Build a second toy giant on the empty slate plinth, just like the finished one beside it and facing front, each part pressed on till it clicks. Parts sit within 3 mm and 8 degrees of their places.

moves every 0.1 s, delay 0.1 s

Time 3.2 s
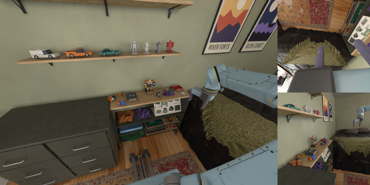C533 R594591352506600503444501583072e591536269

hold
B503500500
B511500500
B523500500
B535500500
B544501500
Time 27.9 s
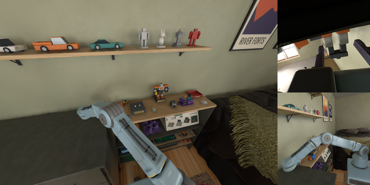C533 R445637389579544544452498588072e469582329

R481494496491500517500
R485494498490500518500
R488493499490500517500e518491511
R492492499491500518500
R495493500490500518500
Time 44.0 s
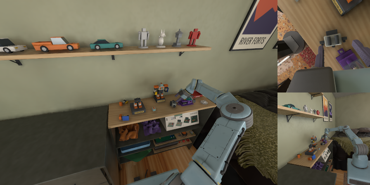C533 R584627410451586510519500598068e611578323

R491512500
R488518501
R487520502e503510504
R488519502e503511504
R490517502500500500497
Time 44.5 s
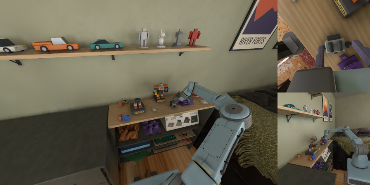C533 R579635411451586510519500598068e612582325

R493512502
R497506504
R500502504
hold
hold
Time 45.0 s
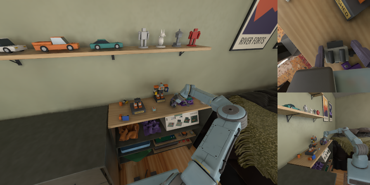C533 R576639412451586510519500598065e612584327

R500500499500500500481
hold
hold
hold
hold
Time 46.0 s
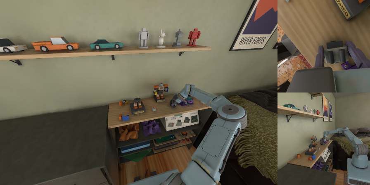C533 R576638412451586510519500598054e612583327

R500482499
R500484500
R500492500
hold
hold
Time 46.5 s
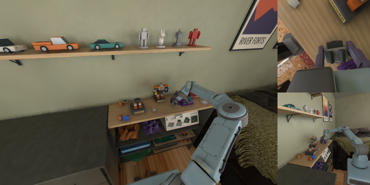C533 R576632412451586510519500598054e610580326

R501499499501500496500
R502499498502499491500
R502498496504498487500
R501498495504497485500
R502497494504497483500e490478493
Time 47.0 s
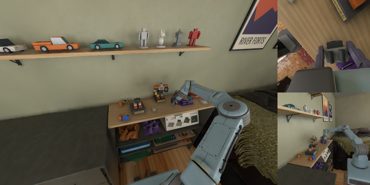C533 R577632411467593513516492598054e607572324

R502498494504497483500
R503498493503497483500
R502498493503497483500
R502499493503497483500
R502500493502497483500
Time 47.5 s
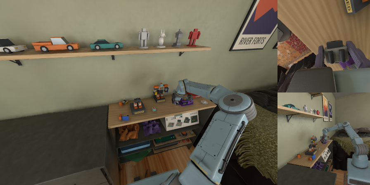C533 R578631407497598518506482598054e599561321

R502500493502497482500
R502500493501497482500
R502501492501497483500e480486501
R502502493500497483500e481488501
R502502492500497482500e479489503
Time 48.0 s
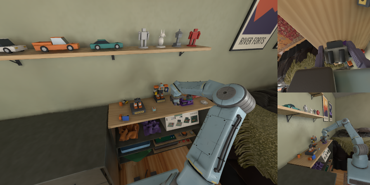C533 R579632403525595521495480598054e588551321

R501501493500497482500
R502502492500498482500
R502503492499498482500
R502503493498498483500
R501503493498498483500
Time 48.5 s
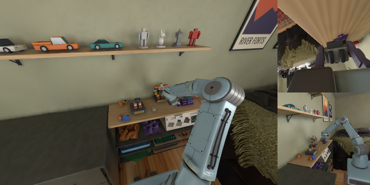C533 R581634399557580522483485597054e576547324

R501504493498498482500
R501504493498499482500
R501505494498499483500
R501505494498499483500
R501504495498500486500
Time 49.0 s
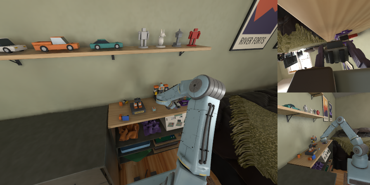C533 R581636396577560521478495597054e565548332

R500503496498500489500e491507511
Re497505507
hold
R500500500500500500500
hold
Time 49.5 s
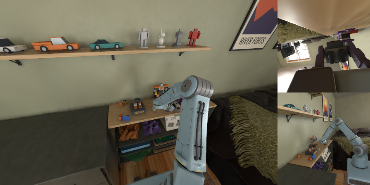C533 R581637394584550520477500597054e562550335

hold
hold
R499506500
R499513500
R500515500
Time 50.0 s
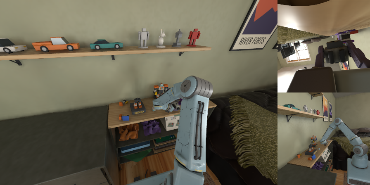C533 R581640394584550520477500597054e562552336

R500512499
R500508499
R500505500500500500515
hold
hold
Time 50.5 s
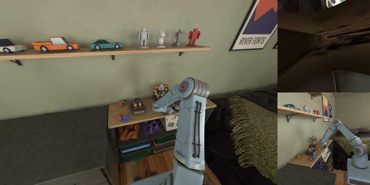C533 R581644394584550520477500597067e562554339

hold
hold
R499499498
R497498497
R489493495
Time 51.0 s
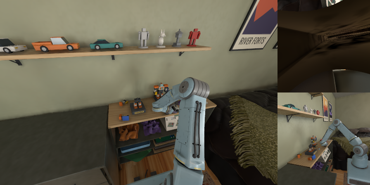C533 R580644393584550520477500597069e562554338

R481487495
R479478494500500501500
R482469493499500502500e493480480
R487460492499501505500e497475471
R492453492498501507500e498471463
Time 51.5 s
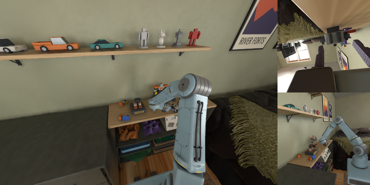C533 R571627389582555519477500597069e557544329

R495451493497500511500e501472458
R498452494497500514500e503475457
R503454496496500516500e504479460
R507460498496500517500e506485468
R512467500496500518500
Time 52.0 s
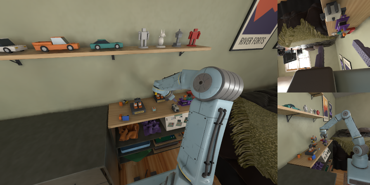C533 R571604387565574515477500597069e559532308

R515474501496500518500
R517484503496500518500
R518493505496500518500
R520501506496500518500
R520508507496500517500
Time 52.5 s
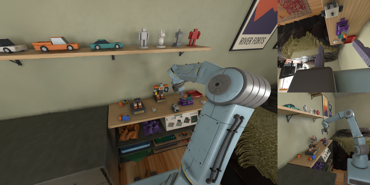C533 R580596389536593509477500597069e568533304

R518516507496500517500
R517524508496500517500
R515532508496500517500e537525516
R512539507495500518500
R507545506496500517500
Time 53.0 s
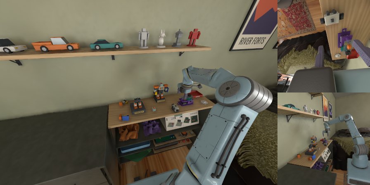C533 R589611393503600501477500597069e586545312

R502547506497500515500
R499542505497500512500
R500532503498500509500
R499516501499500505500
hold
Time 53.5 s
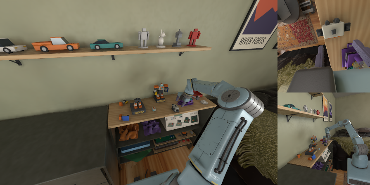C533 R589630395483598496477500597069e597557318

hold
hold
hold
hold
R498510499
R495520499
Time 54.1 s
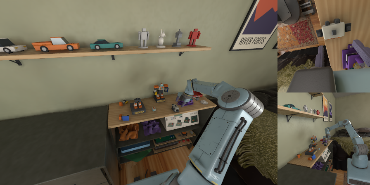C533 R589633395483598496477500597069e597557319

R495524499
R496523499
R497521499e506509503
R497517500500500500496e506509503
R497511502
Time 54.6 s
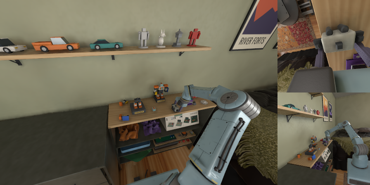C533 R587643394483598496477500597069e600562321

R498505503
hold
R500500501
R500500501500500500481
hold
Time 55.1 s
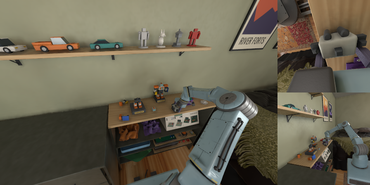C533 R586644395483598496477500597059e600563322

hold
hold
hold
hold
R500499500
R500496500
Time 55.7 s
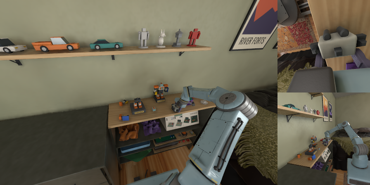C533 R586644395483598496477500597054e600563322

R500491500
R500485500
R500481500
R499486500
hold
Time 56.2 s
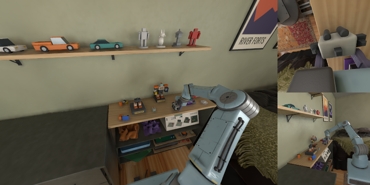C533 R586638395483598496477500597054e598559320

R500500500500500500500
hold
hold
hold
R492493500500504500500
R484485501500509499500
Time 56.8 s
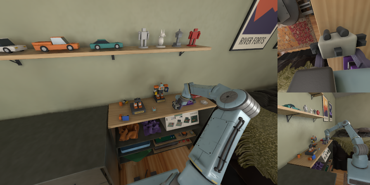C533 R585636395483598496479500598054e597558320

R475478502500513498500
R469474502500517498500
R465472501500518499500
R463473502500518499500
R462476503500518499500e476484497
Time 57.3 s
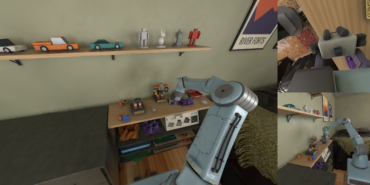C533 R566621397486599501513501599054e585548318

R460478502501518499500e476485497
R459479502501518499500
R457480502500519500500
R457483502500518500500
R457485502501518500500
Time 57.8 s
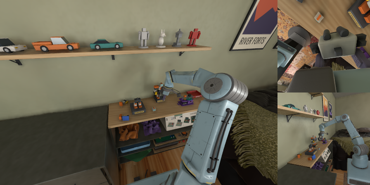C533 R543611397489599506546500589054e570540318

R456486503501518500500
R457489503501518500500
R457491502501519500500
R457493502501519501500
R459496502501518501500
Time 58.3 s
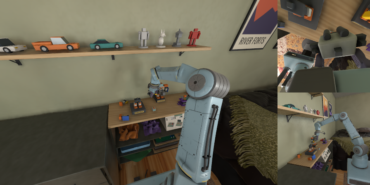C533 R521606399491599510572499569054e555537319

R460498502501518501500e480501507
R460500502502518501500
R463503503502518501500
R464506502502518502500
R467507502502517502500
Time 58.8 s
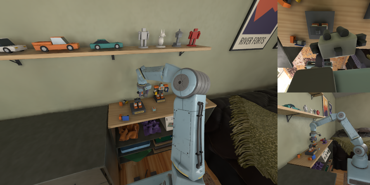C533 R500607400494599515591499541054e544538323

R475507501501515501500
R482506501501511501500
R490504501501506501500
hold
hold
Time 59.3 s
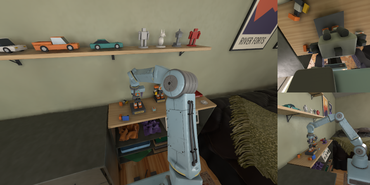C533 R492610400495598518597500524054e538539325

hold
hold
R501503498500499500500
R503506497
R503507498500499500500
R501507499
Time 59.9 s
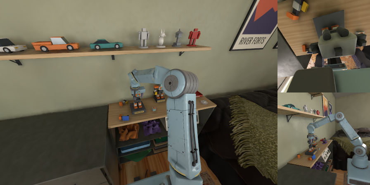C533 R492612399495598518597500526054e538539325

hold
hold
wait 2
R501500500
R501501500
R500504500
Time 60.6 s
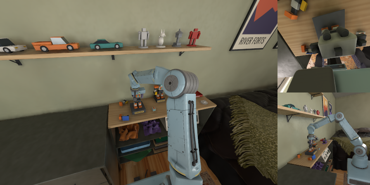C533 R493613399495598518597500526054e539539325

R500507500
R500508500
R500507500
R500504500
hold
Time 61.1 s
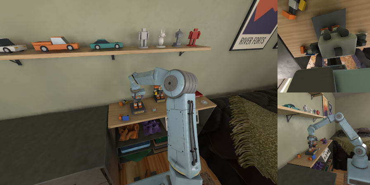C533 R493616399495598518597500526054e538540326

hold
R500506500
R500508500
R500509500
R500510500
hold
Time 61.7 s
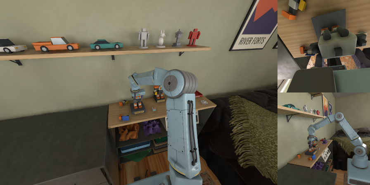C533 R492616399495598519597500526054e538539326

hold
hold
R500512501
R500515501
R500517501
R500519501
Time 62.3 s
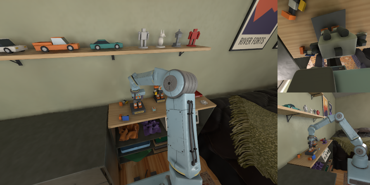C533 R492617400496598520597499526054e538539326

hold
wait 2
R500513500498500500500
R500508500499500500500
R500506500
R500505500500500500515
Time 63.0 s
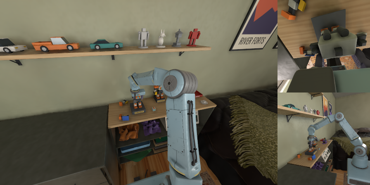C533 R492616399496598519596499526054e538539325

hold
R500502500
hold
hold
R499497500
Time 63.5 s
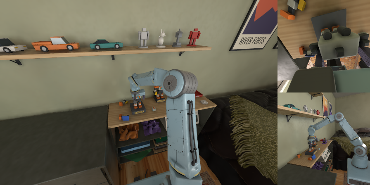C533 R492617399496598519596499526069e538539325

R498492499
R498484496e503496495
R500477495
R500477494501496498500
R498481493502491496500
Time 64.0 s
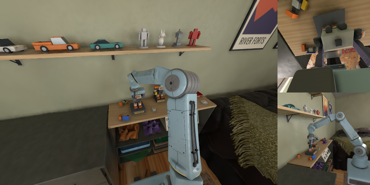C533 R492609397496598519596499527069e538537322

R496486493504485494500
R495490494505481491500
R492494493505479489500
R490496494505477489497
R490497494505477488500
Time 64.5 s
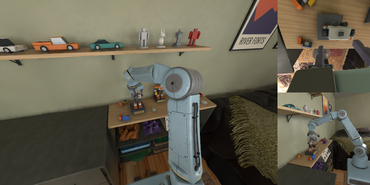C533 R488603393504596528578479560066e536534317

R489500495505478487494
R487502496504477487500
R487503497504478487494
R487505498503478486500
R485507498503479485492
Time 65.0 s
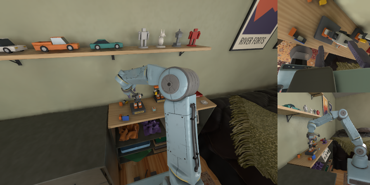C533 R482604391512591539543460581054e531534316

R485509500502480485500
R485509500502479484491
R485511502502479484500
R484513503501480484500e486509512
R484514504500481483500e484511513
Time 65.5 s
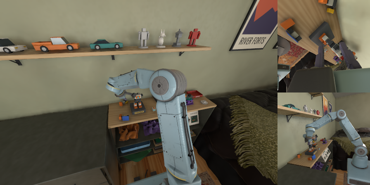C533 R473610392521584549490452587039e523537320

R484515505500481482500e481512512
R484516506500481481500
R484518508500482481500
R485519509499482481500
R485519510498482481500
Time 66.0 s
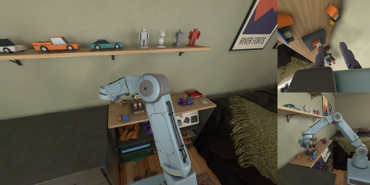C533 R465618395530576557448462577039e511545326

R486519512498483481500
R486520513498484480500
R488519512498486482500
R490517511498488484500
R493513510499490487500
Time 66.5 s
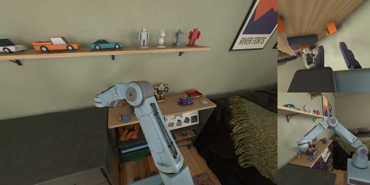C533 R458630402538566565417492556039e499555331

R495510507499493491500
R498505503499497496500
R500501501500499499500
hold
R500500500
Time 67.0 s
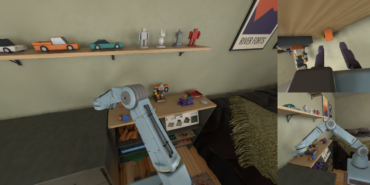C533 R456632404539563567413500550039e496557332

R500501502
R503506508
R507512515
R509516518
R509516517
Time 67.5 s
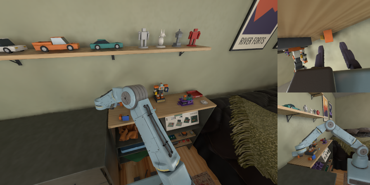C533 R459637410539563567414500550039e497561336

R508514515e505511513
R507512513500500500496
R503507509
R499504505
hold
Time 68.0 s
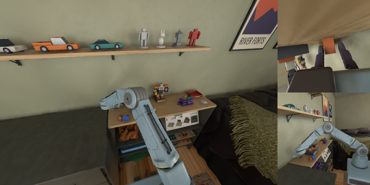C533 R461642416539564567414500550035e498566341

hold
R499499500500500500481
hold
R500500500
hold
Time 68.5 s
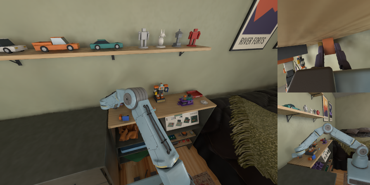C533 R461642416539564567414500550026e497566341

hold
hold
hold
R500496500
R500492500
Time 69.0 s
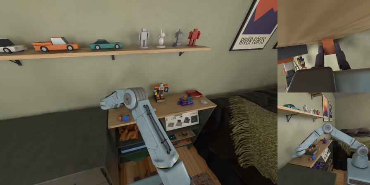C533 R461641416539564567414500550025e497565340

R500485499
R500481499
R500487500
hold
R500500500
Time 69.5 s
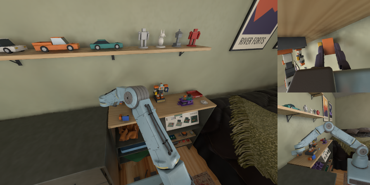C533 R461635416539564567413500550025e498562338

hold
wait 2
R504495489
R508490477500500501500
R511485467499500504500
R513484464497501507500e525470481
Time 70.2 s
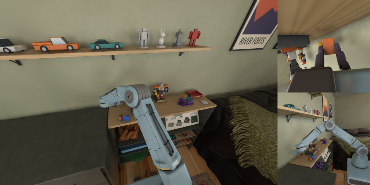C533 R463632409538564567413499550025e502554333

R512483465496502512500e531471482
R510484469494503515500
R509485474493503517500
R508485479493503517500
R507485482493504517500
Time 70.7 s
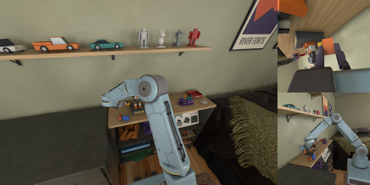C533 R469623392522578559418482554025e519540323

R506486485492504516500
R506486488492504516500
R505486491492504516500
R504487493491504515500
R504487496491504515500
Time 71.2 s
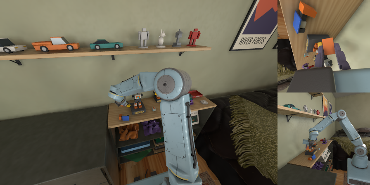C533 R472614384499590544432467565025e533534317

R504488498490504515500e525500501
R505488499490505514500e525502505
R505489501489505514500
R504489502489505513500
R504490505488505513500
